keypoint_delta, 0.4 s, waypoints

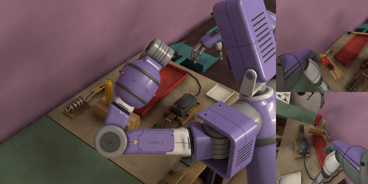R 320 893 1293, 0 100 -1, -98 0 -17, 96, tips 15 -12 123, 21 106 124, 4 106 125, -13 107 122. L 20 795 986, 0 100 0, 63 0 -77, 96, tips 15 12 123, 21 -106 124, 4 -106 125, -13 -107 122. Base. Camera 1926, 1 64 77, 100 -2 0

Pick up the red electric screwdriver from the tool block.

R500514500t500500500i500500500m500500500r500500500 L497502505486501497510499504t500492501i500508501m500508500r500508500 B499500500
